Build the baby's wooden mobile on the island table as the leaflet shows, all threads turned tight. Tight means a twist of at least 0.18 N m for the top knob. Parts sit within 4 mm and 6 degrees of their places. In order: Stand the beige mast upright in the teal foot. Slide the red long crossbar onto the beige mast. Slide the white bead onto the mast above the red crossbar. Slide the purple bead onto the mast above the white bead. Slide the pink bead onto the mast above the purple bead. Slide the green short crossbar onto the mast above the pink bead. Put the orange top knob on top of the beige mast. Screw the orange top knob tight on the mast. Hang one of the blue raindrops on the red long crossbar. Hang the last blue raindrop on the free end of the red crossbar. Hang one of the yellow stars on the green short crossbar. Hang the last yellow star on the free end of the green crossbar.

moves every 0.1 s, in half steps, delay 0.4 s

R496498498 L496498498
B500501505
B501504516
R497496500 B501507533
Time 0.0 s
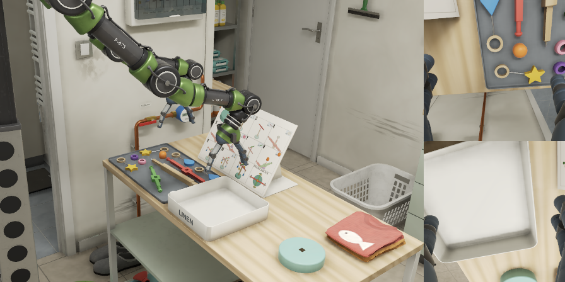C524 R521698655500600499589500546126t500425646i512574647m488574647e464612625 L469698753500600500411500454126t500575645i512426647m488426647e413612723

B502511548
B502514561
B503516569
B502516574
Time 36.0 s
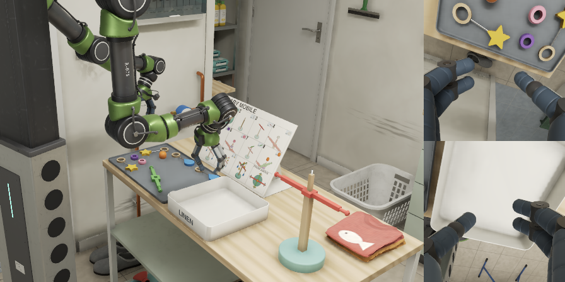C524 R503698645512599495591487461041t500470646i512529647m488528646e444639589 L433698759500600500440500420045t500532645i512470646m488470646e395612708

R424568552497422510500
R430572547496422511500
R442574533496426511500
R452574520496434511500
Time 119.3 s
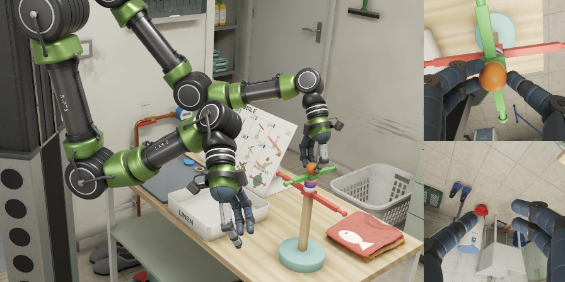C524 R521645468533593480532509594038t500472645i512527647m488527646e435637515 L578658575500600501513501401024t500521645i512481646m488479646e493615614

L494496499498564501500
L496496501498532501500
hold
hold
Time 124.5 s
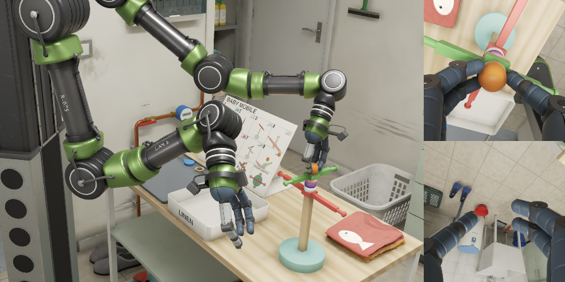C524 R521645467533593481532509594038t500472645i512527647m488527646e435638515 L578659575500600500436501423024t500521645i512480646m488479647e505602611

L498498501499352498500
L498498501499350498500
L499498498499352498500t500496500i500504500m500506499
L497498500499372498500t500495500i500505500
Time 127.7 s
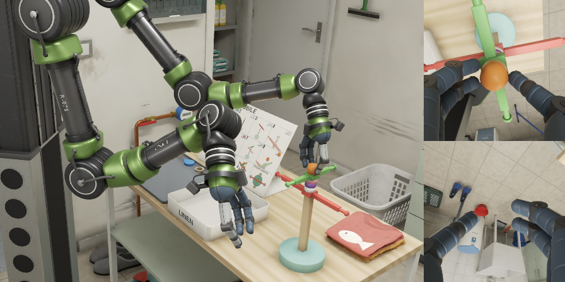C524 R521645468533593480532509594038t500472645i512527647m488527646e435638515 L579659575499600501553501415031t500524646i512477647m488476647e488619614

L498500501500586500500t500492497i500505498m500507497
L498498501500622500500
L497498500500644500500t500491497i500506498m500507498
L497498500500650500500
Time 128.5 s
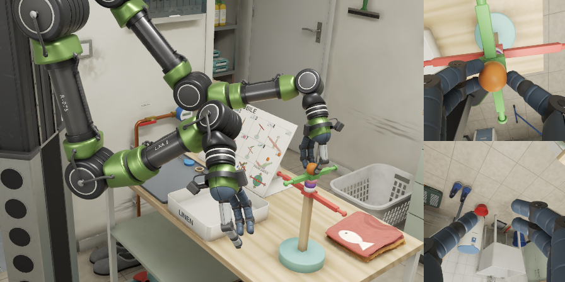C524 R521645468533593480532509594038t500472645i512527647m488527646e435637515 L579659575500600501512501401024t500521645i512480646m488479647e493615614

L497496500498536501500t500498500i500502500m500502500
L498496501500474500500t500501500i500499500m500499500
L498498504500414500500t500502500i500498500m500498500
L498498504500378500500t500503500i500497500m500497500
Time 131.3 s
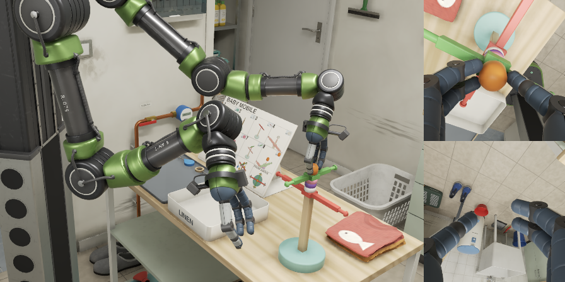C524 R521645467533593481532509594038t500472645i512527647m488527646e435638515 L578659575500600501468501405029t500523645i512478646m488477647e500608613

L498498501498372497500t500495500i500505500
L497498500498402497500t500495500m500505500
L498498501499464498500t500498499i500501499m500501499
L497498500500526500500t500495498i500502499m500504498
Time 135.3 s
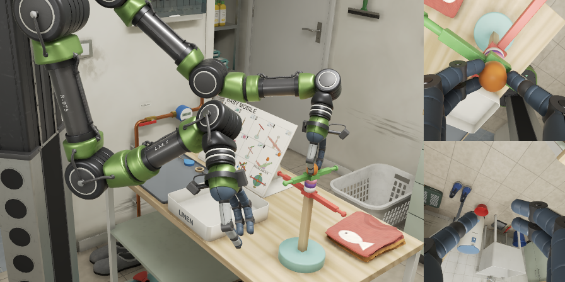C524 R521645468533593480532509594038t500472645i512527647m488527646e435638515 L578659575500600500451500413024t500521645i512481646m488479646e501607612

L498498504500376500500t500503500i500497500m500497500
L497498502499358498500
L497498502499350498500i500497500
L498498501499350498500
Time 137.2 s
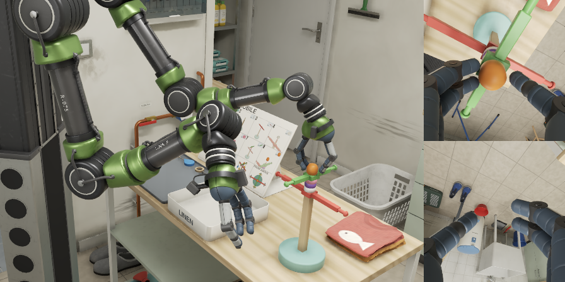C524 R521645468533593481532509594038t500472645i512527647m488527646e435637515 L579659575500600500586500449034t500526645i512475647m488475647e484622612

hold
L497496500t500496500i500504500m500505500
Li500505500
Lt500496500i500505500m500505500
Lt500496500i500505500m500506500
Lt500499500i500501500m500501500
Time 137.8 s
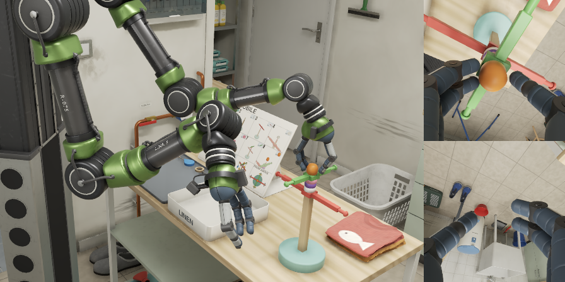C524 R521645468533593481532509594038t500472645i512527647m488527646e435638515 L579659575500600500586500448032t500525645i512476647m488476647e483622612

Lt500491497i500507498m500508497
Lt500481492i500514494m500515494
Lt500475488i500520492m500520491
L498498501t500476489
L498500501m500520492
L498502501500504500500
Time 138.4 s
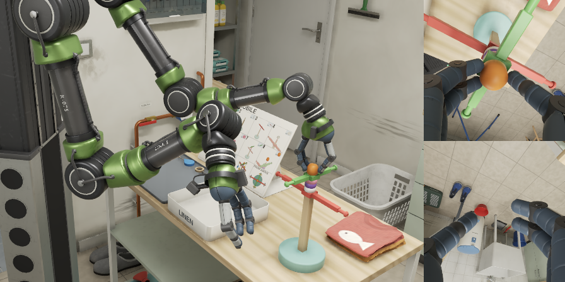C524 R521645468533593481532509594038t500472645i512527647m488527647e435638515 L579659575500600500586500448024t500522645i512481647m488480647e484622612

L498504501500520500500
L498502501500540500500
L498502501499554498500
L498502501499562498500
L497502500499562498500
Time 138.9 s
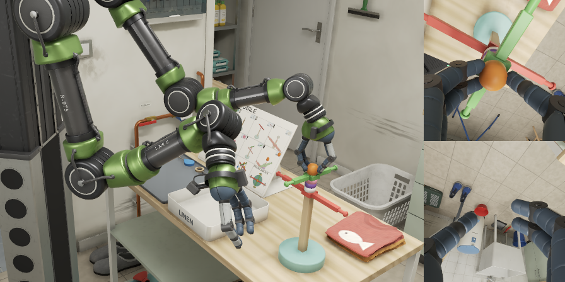C524 R521645468533593481532509594038t500472645i512527647m488527646e435637515 L579659575500600500585500448022t500520644i512481646m488481646e484622612

L496502501500564500500
L496502501498564501500
L496502501498564501500
L497502500498564501500
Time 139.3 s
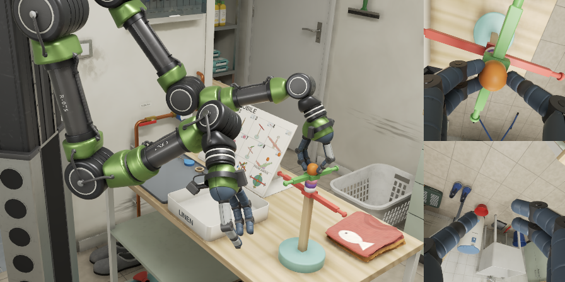C524 R521645467533593481532509594038t500472645i512527647m488527646e435637515 L579659575500600500569500428022t500520644i512481646m488481646e486621613

L497502500498562501500
L497502500498562501500
L496502501497560500500
L496502501497544500500
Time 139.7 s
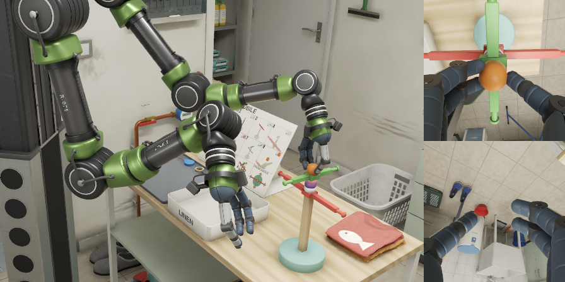C524 R521645468533593481532509594038t500472645i512527647m488527646e435637515 L579659575500600501538500408022t500520644i512481646m488481646e490618614

hold
hold
hold
hold
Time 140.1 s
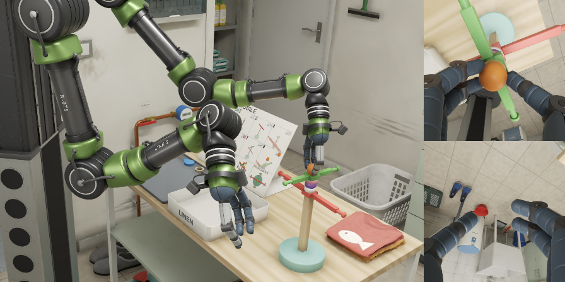C524 R521645468533593480532509594038t500472645i512527647m488527646e435637515 L579659575500600500503500400022t500520644i512481646m488481646e495614614

hold
L497504500501502502500
L497504500501512502500
L496504501501524502500
L496504501500534500500
L496504501498538501500
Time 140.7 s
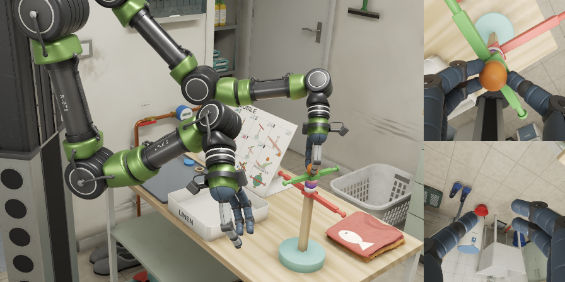C524 R521645468533593481532509594038t500472645i512527647m488527646e435637515 L579659575500600500493500400022t500520644i512481646m488481646e496613614

L496504501498538501500
L496502501498538501500
L496504501500538500500
L496502501500538500500
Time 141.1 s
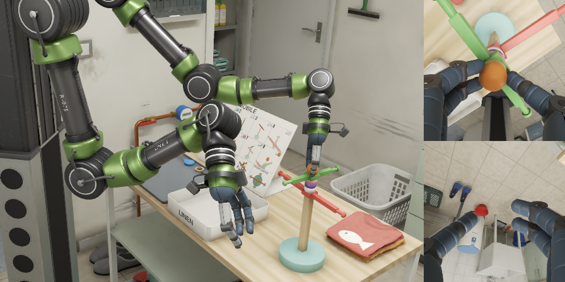C524 R521645468533593481532509594038t500472645i512527647m488527647e435637515 L578659575500600501480501402022t500520644i512481646m488481646e499610613

L496502501500538500500
L496504501498538501500
L496502501498538501500
L496502501498538501500
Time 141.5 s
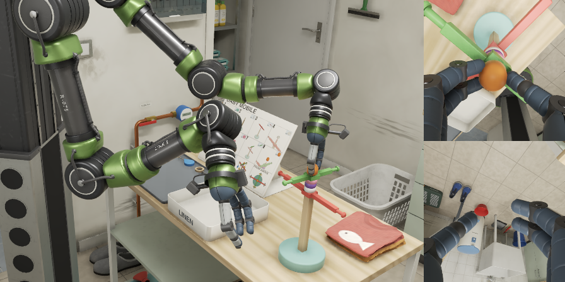C524 R521645468533593480532509594038t500472645i512527647m488527646e435637515 L578659575500600500462500407022t500520644i512481646m488481646e501607612

L496502501501538502500
L496502501501536502500
L496502501500526500500
hold
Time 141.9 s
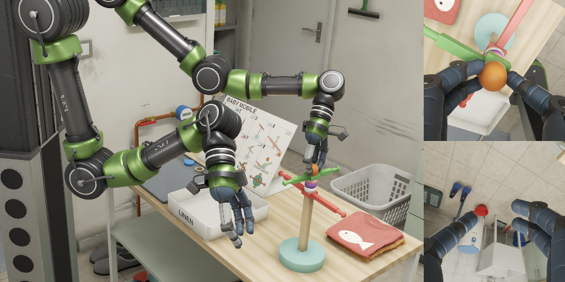C524 R521645468533593481532509594038t500472645i512527647m488527646e435638515 L578659575500600500441500419022t500520644i512481646m488481646e505602611

hold
hold
L496500501t500483494i500515495m500515495
L496498501500498500500t500494498i500505498m500505498
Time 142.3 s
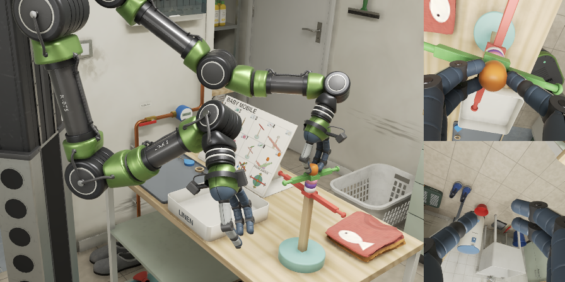C524 R521645468533593481532509594038t500472645i512527647m488527646e435638515 L578659575500600501428500431022t500520644i512481646m488481646e507599609

L496500501498482501500t500501500i500499500m500499500
L496500501498462501500t500502500i500498500m500498500
L497500502498448501500t500503500i500497500m500497500
L495500504500446500500
L497498502500460500500
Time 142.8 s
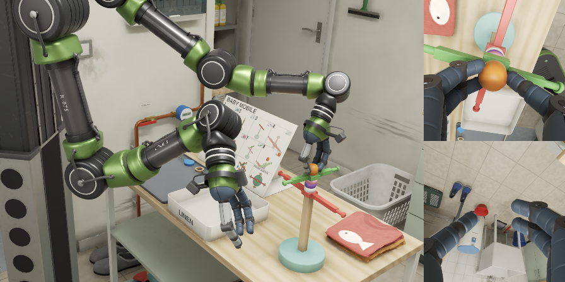C524 R521645468533593480532509594038t500472645i512527647m488527646e435638515 L578659575500600500427500431023t500521644i512481646m488480646e507599609

L496498501t500499500i500498500m500498500
Lt500499500
Lm500499500
Lt500501500i500499500
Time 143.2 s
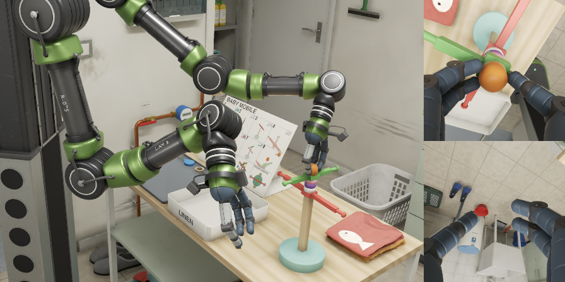C524 R521645467533593481532509594038t500472645i512527647m488527646e435638515 L578659575500600500447500415029t500524644i512478646m488477647e503604611

Lt500502501
L498496501i500499500
L498494501499500498500t500498501i500504500m500504500
Lt500496500m500505500
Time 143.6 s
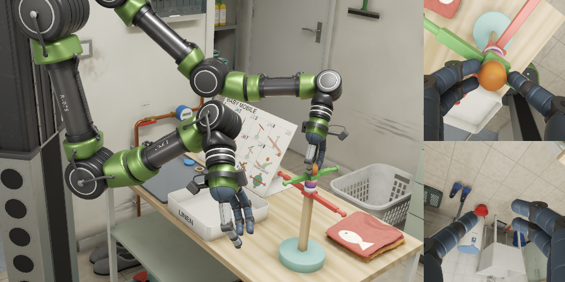C524 R521645468533593481532509594038t500472645i512527647m488527646e435638515 L578659575500600500455500411031t500523644i512476646m488475647e502606612

Lt500495500i500504500m500505500
Lt500495500i500504500m500505500
Lt500501500i500501500m500500499
Lt500491497i500507498m500508498
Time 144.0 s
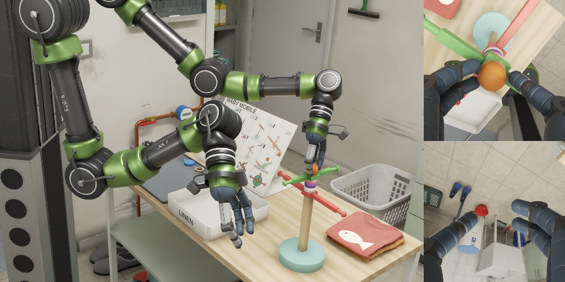C524 R521645468533593481532509594038t500472645i512527647m488527646e435638515 L578659575500600500455500411030t500524645i512477646m488477647e502606612

Lt500482492i500513495m500515494
Lt500474488i500519493m500520492
L498498501t500476489
L498500501m500520492
L498504501500502500500i500518493
L496504501500512500500m500520493
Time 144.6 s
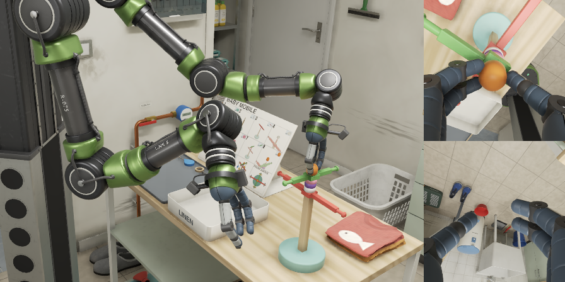C524 R521645468533593481532509594038t500472645i512527647m488527646e435638515 L578659575500600500455500411023t500520645i512481646m488480646e502606612

L496504501500526500500
L496504501500536500500
L497502502500540500500
L497502502500540500500
L497502502500540500500
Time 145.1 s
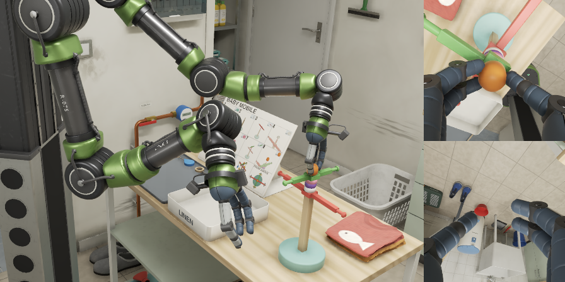C524 R521645468533593481532509594038t500472645i512527647m488527646e435637515 L578659575500600500453500412022t500520644i512481646m488480646e502606612

L496502501498530501500
hold
hold
hold
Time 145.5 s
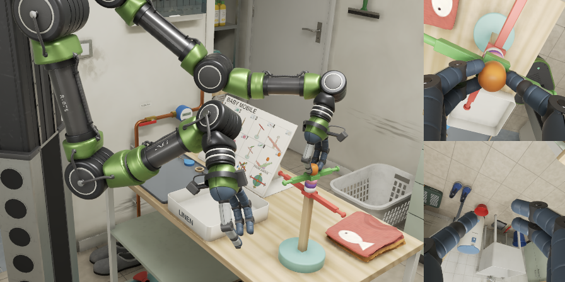C524 R521645467533593481532509594038t500472645i512527647m488527646e435637515 L578659575501600500436500423022t500519644i512481646m488480646e505602611

L497502502500482500500
L497502502500466500500
L497502502500468500500
hold
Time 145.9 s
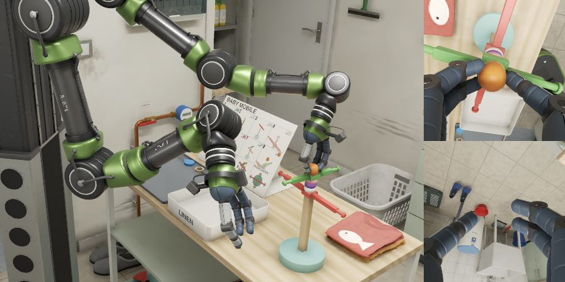C524 R521645468533593481532509594038t500472645i512527647m488527646e435638515 L578659575500600500427500431022t500519644i512481646m488480646e507599610

L497502502498494501500
hold
hold
L497502502500494500500
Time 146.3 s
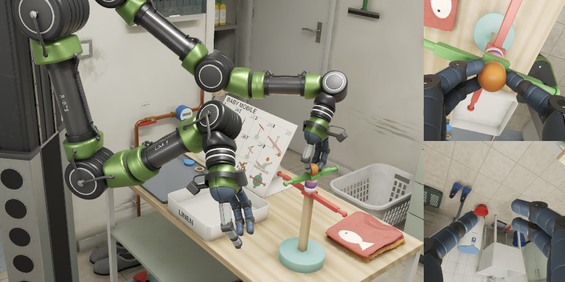C524 R521645467533593481532509594038t500472645i512527647m488527646e435638515 L578659575500600500438500421022t500519644i512481646m488480646e505602611

L497502502500490500500
L497502502500490500500
hold
hold
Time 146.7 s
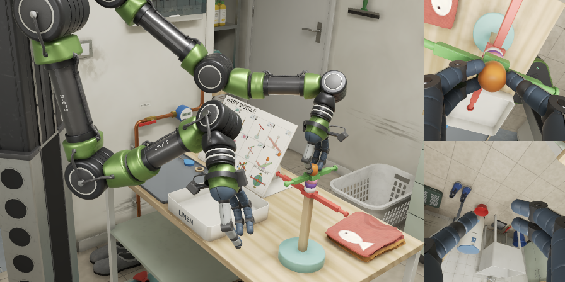C524 R521645468533593481532509594038t500472645i512527647m488527646e435638515 L578659575500600500440500420022t500519644i512481646m488480646e505602611

hold
R511508517509500495500
R526520533520500490500
R547536557535500483500
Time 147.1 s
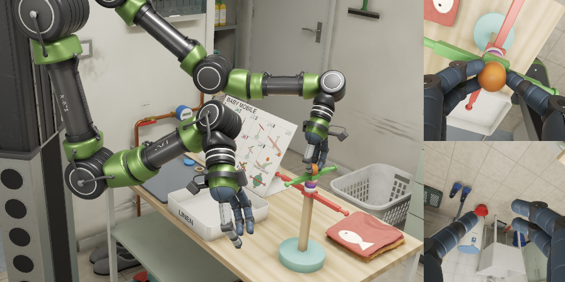C524 R521645468533593481532509594038t500472645i512527647m488527646e435638515 L578659575500600500443500418022t500519644i512481646m488480646e504603611

R563548575546502477500
R577558592555502473500
R584562602559502472500
R587562608562502472500
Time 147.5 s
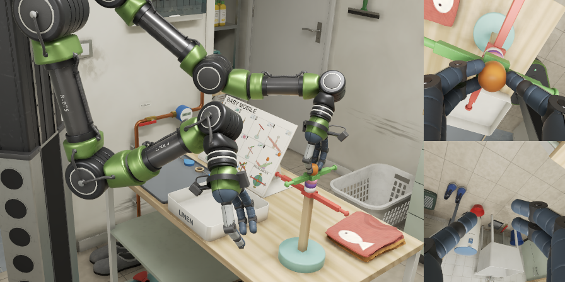C524 R525648472537592489532498595038t500472645i512527647m488527646e436637515 L578659575500600500443500418022t500519644i512481646m488480646e504603611

R588560609563502471500
R586560610565502470500
R586562610565504470500
R586566610565506470500
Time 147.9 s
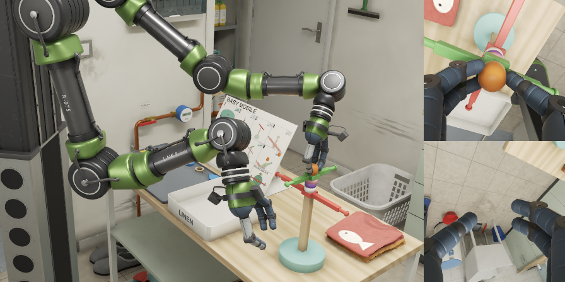C524 R537657487549586514531468590038t500472645i512527647m488527647e437637515 L578659575500600500443500418022t500519644i512481646m488480646e504603611

R588568609565506470500
R586568610567506468500
R585564612567506468500
R583560616565508470500 Lt500478491i500518493m500521492
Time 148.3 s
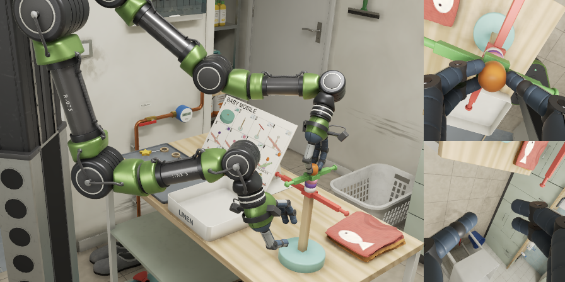C524 R552668506562566542524433570038t500472645i512527647m488527647e439637515 L578659575500600500443500418022t500519644i512481646m488480646e504603611

R582554618563508474500
R577546615557512478500
R570536605546512484500
R552526583531512491500
